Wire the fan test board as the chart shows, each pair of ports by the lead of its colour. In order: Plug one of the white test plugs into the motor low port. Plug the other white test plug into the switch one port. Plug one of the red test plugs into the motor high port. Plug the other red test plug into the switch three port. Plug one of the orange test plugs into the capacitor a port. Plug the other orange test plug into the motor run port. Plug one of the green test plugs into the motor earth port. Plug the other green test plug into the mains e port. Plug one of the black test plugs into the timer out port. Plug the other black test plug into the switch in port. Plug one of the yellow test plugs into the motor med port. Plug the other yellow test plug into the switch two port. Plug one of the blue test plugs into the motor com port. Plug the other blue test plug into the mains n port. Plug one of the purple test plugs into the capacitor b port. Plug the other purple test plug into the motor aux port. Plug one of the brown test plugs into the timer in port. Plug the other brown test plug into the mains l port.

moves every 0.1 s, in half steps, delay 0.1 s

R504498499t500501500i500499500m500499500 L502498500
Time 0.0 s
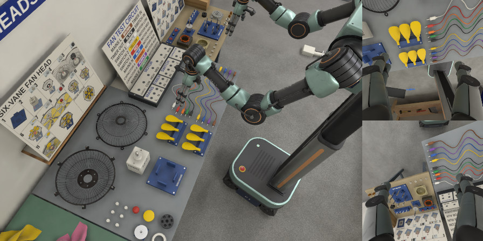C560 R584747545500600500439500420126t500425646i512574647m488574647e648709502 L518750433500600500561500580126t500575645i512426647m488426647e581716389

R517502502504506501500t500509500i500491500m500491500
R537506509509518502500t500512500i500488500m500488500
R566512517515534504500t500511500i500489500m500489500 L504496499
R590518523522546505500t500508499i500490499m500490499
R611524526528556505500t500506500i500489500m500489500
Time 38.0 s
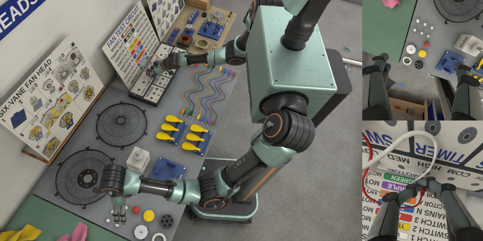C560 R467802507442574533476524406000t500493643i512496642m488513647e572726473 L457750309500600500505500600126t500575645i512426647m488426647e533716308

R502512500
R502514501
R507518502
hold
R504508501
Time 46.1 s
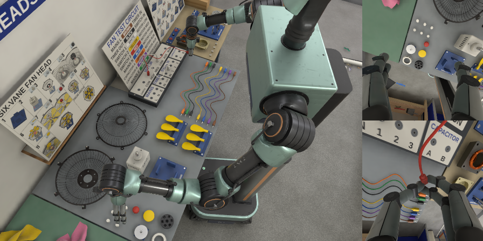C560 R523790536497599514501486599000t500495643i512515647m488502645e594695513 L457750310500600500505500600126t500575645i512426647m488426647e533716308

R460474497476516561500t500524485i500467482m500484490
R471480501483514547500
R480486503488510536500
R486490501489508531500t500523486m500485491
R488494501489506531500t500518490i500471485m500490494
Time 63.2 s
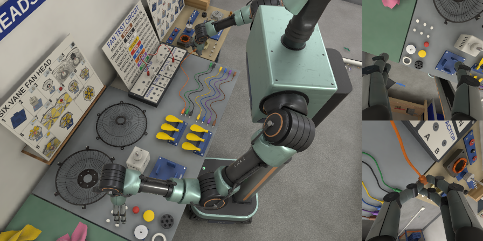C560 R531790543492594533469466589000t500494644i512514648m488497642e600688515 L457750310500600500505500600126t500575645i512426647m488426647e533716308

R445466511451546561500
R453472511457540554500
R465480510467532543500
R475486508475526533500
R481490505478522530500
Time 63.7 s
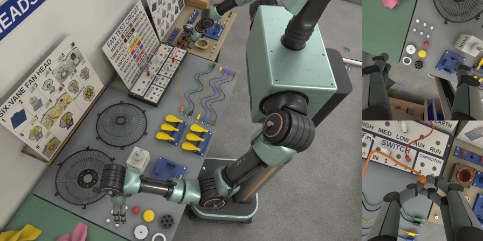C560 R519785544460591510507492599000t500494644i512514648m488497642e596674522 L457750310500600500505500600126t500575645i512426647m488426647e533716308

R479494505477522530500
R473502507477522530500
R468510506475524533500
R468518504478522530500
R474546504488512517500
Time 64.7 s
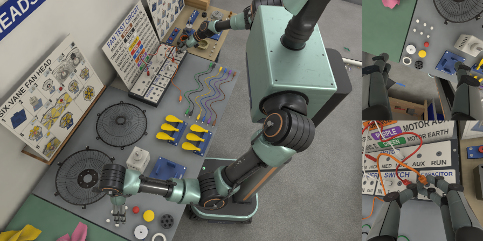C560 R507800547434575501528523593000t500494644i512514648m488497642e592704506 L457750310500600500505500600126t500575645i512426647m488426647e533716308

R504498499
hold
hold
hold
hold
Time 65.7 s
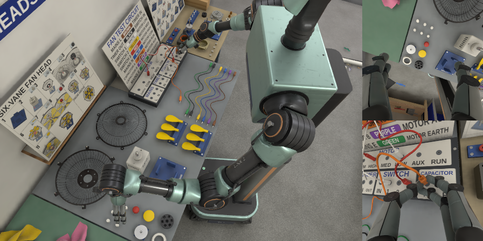C560 R508800546434575502528522593000t500493644i512513648m488497642e592704506 L457750310500600500505500600126t500575645i512426647m488426647e533716308

R500502498500500502500
R501506498499500504500
R501508498
R501508498
R501508498t500524486
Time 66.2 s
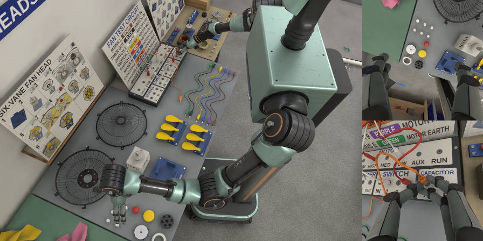C560 R507802546433574501527523593000t500493644i512513647m488497641e591706504 L457750310500600500505500600126t500575645i512426647m488426647e533716308

R504510499
R502512500
R501512498
R503510497
hold
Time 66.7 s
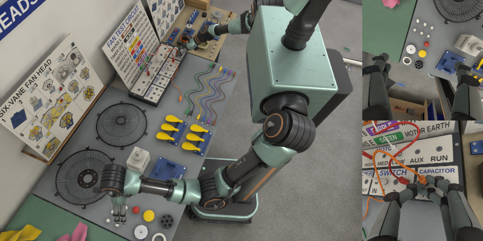C560 R508804546433574502528523593000t500493644i512513647m488496641e588708503 L457750309500600500505500600126t500575645i512426647m488426647e533716308

hold
hold
R502504500
R502508500
R503512497
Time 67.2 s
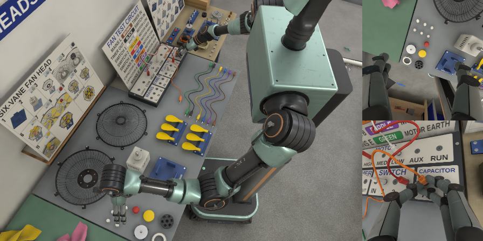C560 R507805546433574501527523593000t500493644i512513647m488496641e588708502 L457750309500600500505500600126t500575645i512426647m488426647e533716308

R503514497
R502516500
R501518498
R503520497
R503518497
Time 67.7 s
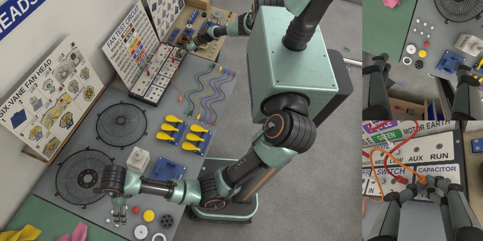C560 R507807546432574502527523593000t500493644i512513647m488496641e585710501 L457750309500600500505500600126t500575645i512426647m488426647e533716308

Rt500529480i500471485
R503516497
hold
hold
R506508499t500522487i500476490m500491494
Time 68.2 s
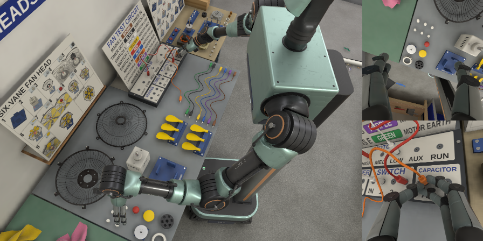C560 R507807546432573502527523593000t500494643i512514647m488496641e584710501 L457750309500600500505500600126t500575645i512426647m488426647e532716308

R506500499t500508496i500491497m500497498
R506498499t500499500i500500499m500501500
R508492500i500499500
R518478500t500499500i500501500m500501500
R528460497t500498500i500502500m500502500
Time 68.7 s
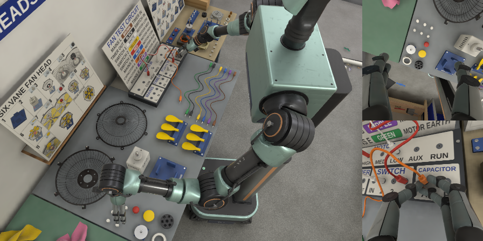C560 R508805546433574501528523593000t500491644i512516648m488498642e589708503 L457750310500600500505500600126t500575645i512426647m488426647e533716308

R539434491t500494500i500506499m500512502
R543416481502496501500t500492501i500503499m500515503
R536414460506472501500t500493501i500501499m500515503
R527420442511444502500t500495501m500510503
R514436429515422504500i500499500m500506502
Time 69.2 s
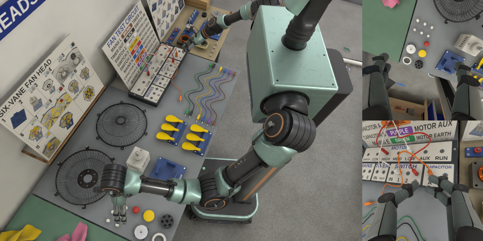C560 R517788540433574496516520597015t500484645i512519646m488513645e603690513 L457750309500600500505500600126t500575645i512426647m488426647e533716308

R505454419516410508500
R500470405517404512500
R499484395518402516500
R495498388515404521500t500499500m500501500
R492512383514404523500
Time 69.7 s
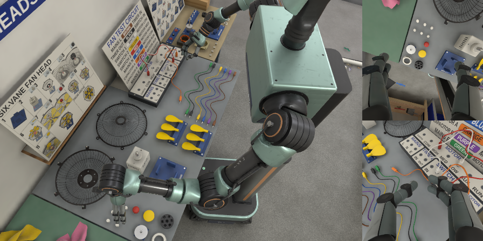C560 R517780516446572457439502579019t500482645i512518646m488517646e600679520 L457750310500600500505500600126t500575645i512426647m488426647e533716308

R488526382511404526500
R484540384509406527500
R485554397505412528500
R488564410502420526500
R492568434501438520500
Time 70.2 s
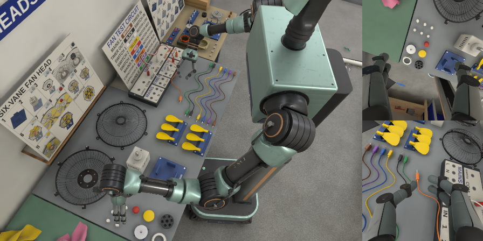C560 R514790487477567429403477509020t500481645i512518646m488518646e592706504 L457750309500600500505500600126t500575645i512426647m488426647e533716308

R496564458501462512500
R502546481501484504500
R504520493500494502500
hold
hold
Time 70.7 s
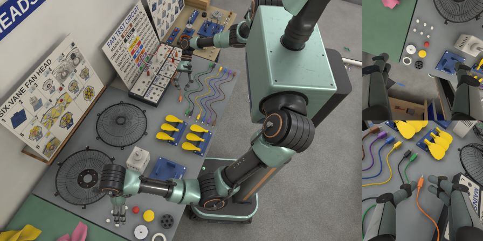C560 R513802479490565425406468485020t500481645i512518646m488518646e576718491 L457750309500600500505500600126t500575645i512426647m488426647e533716308

hold
hold
R497508488502502500500
R494520477
R495530470500504500500
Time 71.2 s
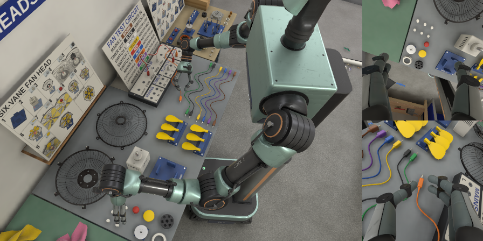C560 R513803478489566426406469486020t500481645i512518646m488518646e576718491 L457750309500600500505500600126t500575645i512426647m488426647e533716308

R495536472
R497538480
R500536490502502500500t500503500i500496500m500496500
R501528496t500504500i500495500
R501520498t500504500i500495500m500496500
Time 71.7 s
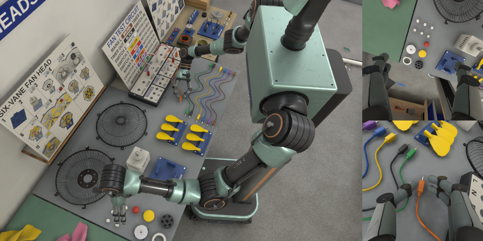C560 R512813473488566426406469488017t500482645i512517647m488516646e570721485 L457750309500600500505500600126t500575645i512426647m488426647e533716308

R502510500t500504500i500495500m500495500
Rt500504500i500495500
Rt500504500i500495500m500495500
R502498500t500499500i500495500m500499500
Ri500495500m500500499
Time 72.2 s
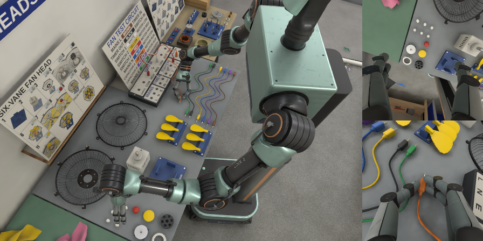C560 R512815473488566426406469488006t500487646i512510647m488512647e566721484 L457750309500600500505500600126t500575645i512426647m488426647e533716308

Rt500501500i500499500m500498500
Rt500514495i500492496m500489496
Rt500526487i500483491m500480491
R502494500t500532480i500478486m500473485
R500480502t500528482i500484490m500471484
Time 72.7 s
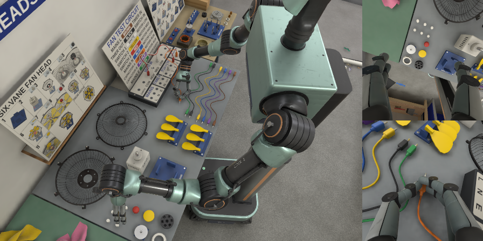C560 R512815473488566426406469488000t500492644i512499642m488513647e566721484 L457750309500600500505500600126t500575645i512426647m488426647e533716308

R500460508t500526483i500486492m500469483
R497436523503498503500t500525484m500468483
R493418541510496508500
R487410563526492521500
R481412581539486532500
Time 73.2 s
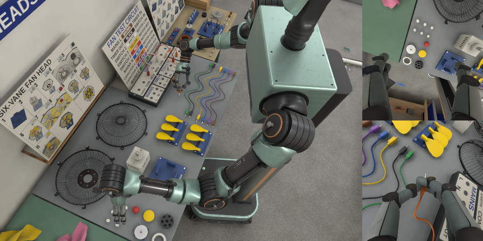C560 R510801479487570430407467484000t500493643i512496641m488513647e577718490 L457750309500600500505500600126t500575645i512426647m488426647e533716308

R476414596550480537500
R474422605557476540500
R473434609558474537500
R472442614560472535500
R471454616563468532500t500525485m500467482
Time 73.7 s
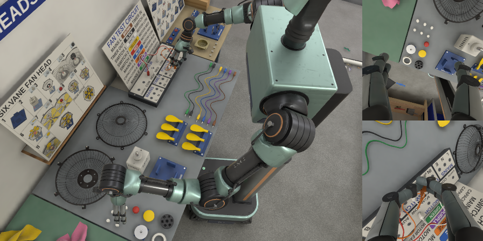C560 R503782507472589465427456447000t500493643i512496641m488513647e591699511 L457750309500600500505500600126t500575645i512426647m488426647e533716308

R470460621567466531500
R471472618569466529500
R473482616574462525500
R475498609577462520500
R476514605577464518500
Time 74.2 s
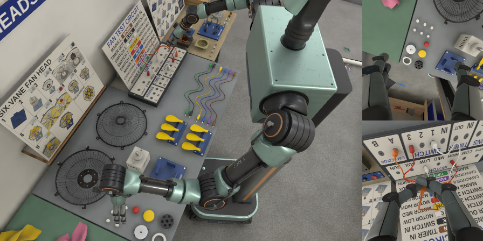C560 R495775539453588510460488409000t500493643i512496641m488513647e591685519 L457750310500600500505500600126t500575645i512426647m488426647e533716308

R480538594559474512500
R483564589541484507500
R487582565521492503500
R491594537
R497586515t500524485m500467480
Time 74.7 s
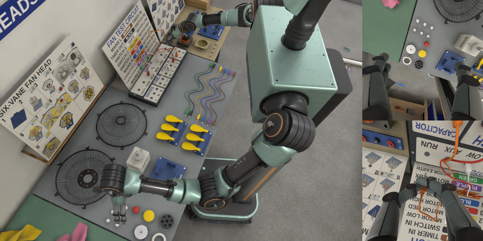C560 R490788562443576532477522405000t500493643i512496641m488513647e584703508 L457750310500600500505500600126t500575645i512426647m488426647e533716308

R500568500
R503542495
R503518495
R503504497
hold
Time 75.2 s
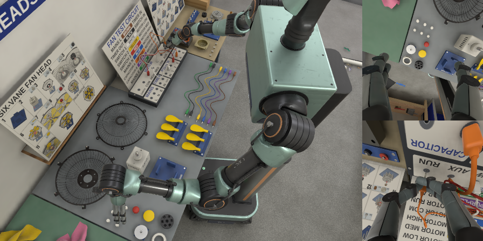C560 R489800563443576532477522405000t500493643i512496641m488513647e572710500 L457750309500600500505500600126t500575645i512426647m488426647e533716308

hold
hold
R503502497499500504500
R505504497500500508500
R506506499
R504506499501500504500
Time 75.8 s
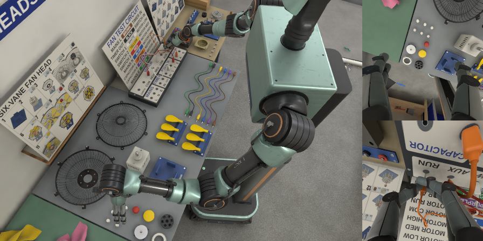C560 R489801562441574532476522405000t500493643i512496641m488513647e571711500 L457750309500600500505500600126t500575645i512426647m488426647e533716308

R501508498t500524486m500466479
R503512497
R501512498t500527482m500471485
R503514497
R503514497
